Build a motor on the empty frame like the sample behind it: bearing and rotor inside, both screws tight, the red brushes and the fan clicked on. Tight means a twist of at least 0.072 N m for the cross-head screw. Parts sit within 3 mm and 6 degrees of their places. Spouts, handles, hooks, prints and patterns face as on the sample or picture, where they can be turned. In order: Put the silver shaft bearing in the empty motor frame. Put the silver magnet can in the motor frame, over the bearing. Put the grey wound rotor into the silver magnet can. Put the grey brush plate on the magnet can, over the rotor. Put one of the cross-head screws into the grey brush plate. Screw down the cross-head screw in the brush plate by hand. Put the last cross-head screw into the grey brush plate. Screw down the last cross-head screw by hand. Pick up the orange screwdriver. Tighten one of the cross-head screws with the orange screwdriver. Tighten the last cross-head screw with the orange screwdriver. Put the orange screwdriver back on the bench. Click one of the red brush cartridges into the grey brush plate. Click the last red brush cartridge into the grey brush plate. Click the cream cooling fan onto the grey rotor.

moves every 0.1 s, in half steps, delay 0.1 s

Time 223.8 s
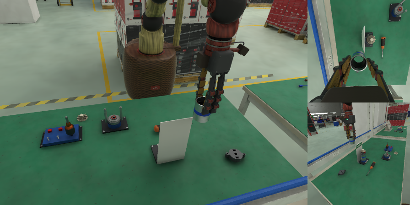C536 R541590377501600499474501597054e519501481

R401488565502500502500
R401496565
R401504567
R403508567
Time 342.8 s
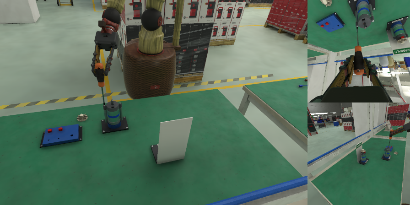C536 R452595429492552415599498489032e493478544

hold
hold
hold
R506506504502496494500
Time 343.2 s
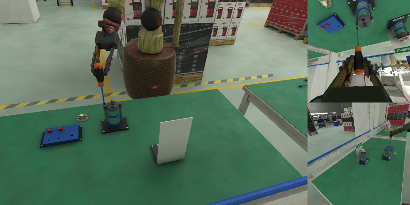C536 R451595430492552415599497488032e493478545

R506506504502490494500
R504504502502486494500
R506500502502486496500
R506484504
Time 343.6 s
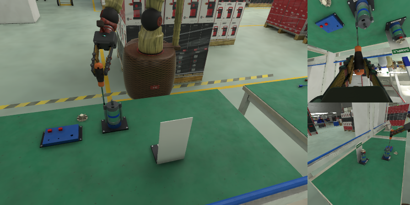C536 R451595430498553415600496496032e491477543

R508466505500492496500
R512444503500478496500
R514442505500460498500
R518460505500440500500
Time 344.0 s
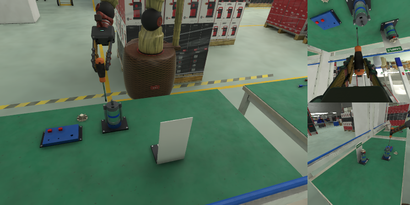C536 R453588430507554416600495506032e491474545

R524482506498428500500
R526496504500422500500
R528498504500420498500
R530496504500420500500
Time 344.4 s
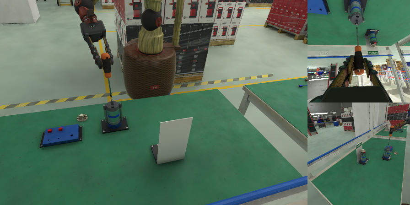C536 R457585431545554429586495551032e481475537

R532496504498422500500
R532498502498424500500
R530502502500428500500
R526514502500444498500
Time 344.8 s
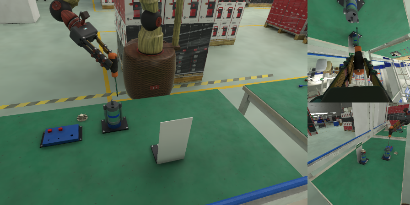C536 R463585431575554462548495587032e468482522

R518522501498462498500
R512516505498482498500
hold
hold
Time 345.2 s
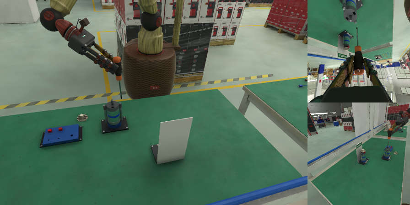C536 R466589431582553480527494596032e462489511

hold
R502498500
hold
hold
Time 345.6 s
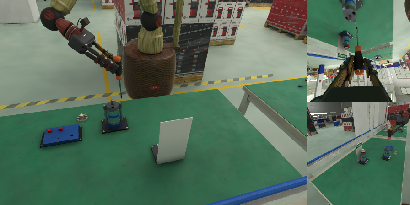C536 R466589431582554480527494596032e462489511

R504496502
R504496502
hold
hold
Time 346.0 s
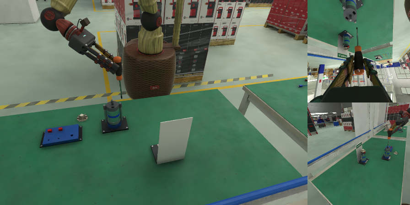C536 R466589431582554480527494596032e463489511

R494512500500498500500
R490524497500496500500
R490528499
R496520500
R500514504
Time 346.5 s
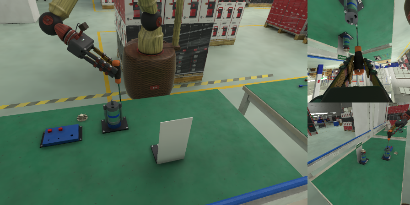C536 R464594430583553482525494597032e460492508

R504510504
R502506502
R502506502500500502500
hold
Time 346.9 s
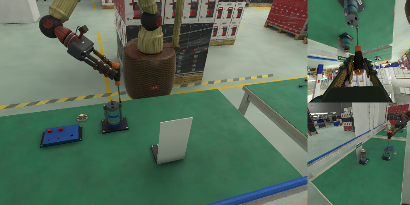C536 R464595430583553482525494597032e459493507

hold
R504506504500514502500
R503506508500528502500
R505506512498546504500
